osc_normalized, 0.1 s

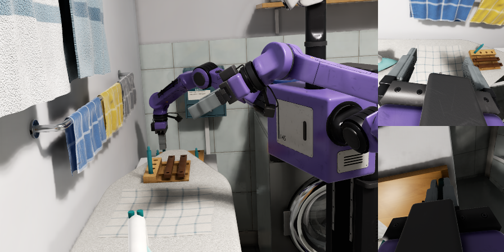R 339 -765 60, 0 0 -100, -39 -92 0, 13. L 500 190 420, 72 -51 -47, -57 -82 0, 94. Base. Camera 852 1120 612, -32 -92 -23, -94 34 -7

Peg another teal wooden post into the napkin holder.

[0.001, -0.001, -0.019, 0.000, 0.000, 0.000, 1.00, 0.000, 0.000, 0.000, 0.000, 0.000, 0.000, -1.00, 0.000, 0.000, 0.000]
